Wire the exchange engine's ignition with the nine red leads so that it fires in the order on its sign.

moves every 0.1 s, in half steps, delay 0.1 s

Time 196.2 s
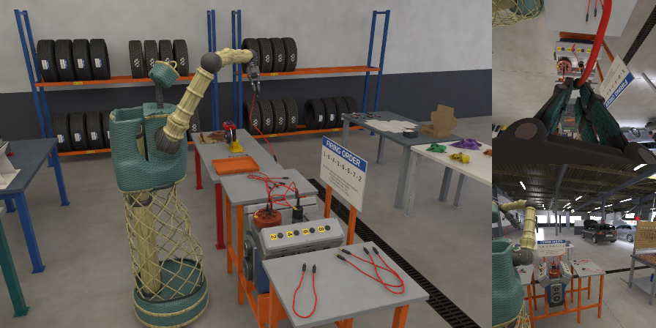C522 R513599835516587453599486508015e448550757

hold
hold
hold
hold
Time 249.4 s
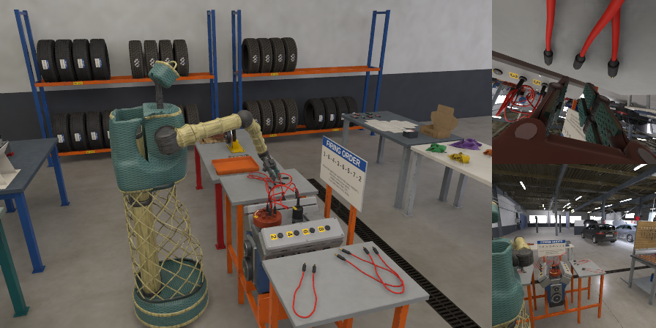C522 R551761849538552424590499544028e492645819

R494538494501498501500
R493538496501498501500
R497530497501498501500e506522494
R500520497e504516496
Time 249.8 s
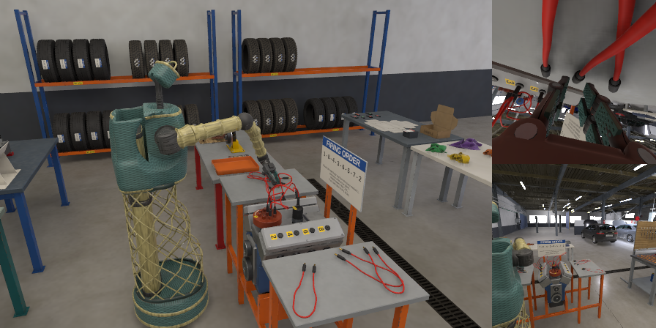C522 R550769848539553425589500546028e493650819

R500512497e501510499
hold
R499500501
hold
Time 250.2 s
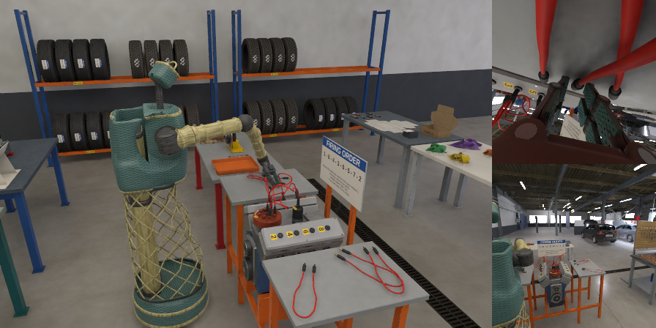C522 R550771848539553425589500546028e493651819

hold
hold
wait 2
R500500500500500500472
hold
